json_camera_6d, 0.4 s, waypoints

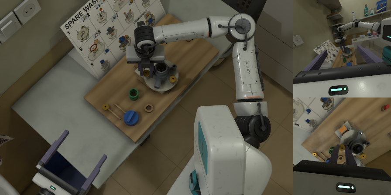R -1 -97 1486, 2 36 93, 100 -1 -2, 24. L -188 148 1195, 52 -77 36, 85 52 -12, 128. Camera 1493, -2 -36 -93
{"right": {"position": [-0.001, -0.097, 1.486], "rotation": [-0.005, -0.932, 0.361, 1.000, -0.013, -0.018], "gripper": 0.024}, "left": {"position": [-0.188, 0.148, 1.195], "rotation": [0.094, -0.364, -0.927, 0.847, 0.519, -0.118], "gripper": 0.128}}

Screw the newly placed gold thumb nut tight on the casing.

{"right": {"position": [-0.001, -0.097, 1.486], "rotation": [0.771, -0.602, 0.208, 0.636, 0.715, -0.291], "gripper": 0.000}, "left": {"position": [-0.188, 0.149, 1.195], "rotation": [0.094, -0.363, -0.927, 0.845, 0.521, -0.118], "gripper": 0.128}}
